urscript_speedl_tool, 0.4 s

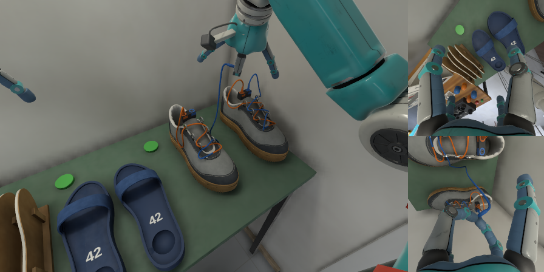R 76 200 425, -5 92 38, 23 -36 90, 0, tips 0 -6 111, 86 0 116, 0 6 112, -86 0 117. L -309 151 192, 0 100 0, 81 0 59, 126, tips 0 73 123, 73 0 123, 0 -73 123, -73 0 123. Base. Head -36 44. Camera 462, 0 70 71, 100 0 0

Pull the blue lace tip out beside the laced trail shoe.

speedl(in_tool([-0.139, -0.153, 0.126, 0.41, -0.12, 1.22]), a=5) # right
rq_move(255) # right
set_thumb([0.000, 0.000, 0.000]) # right
set_index([0.000, 0.000, 0.000]) # right
set_middle([0.000, 0.000, 0.000]) # right
set_ring([0.000, 0.000, 0.000]) # right
speedl(in_tool([0.000, 0.000, 0.000, 0.00, 0.00, 0.00]), a=5) # left
rq_move(0) # left
set_thumb([0.000, 0.000, 0.000]) # left
set_index([0.000, 0.000, 0.000]) # left
set_middle([0.000, 0.000, 0.000]) # left
set_ring([0.000, 0.000, 0.000]) # left
set_base([0.000, 0.000, 0.000])
set_head([0.00, 0.00])
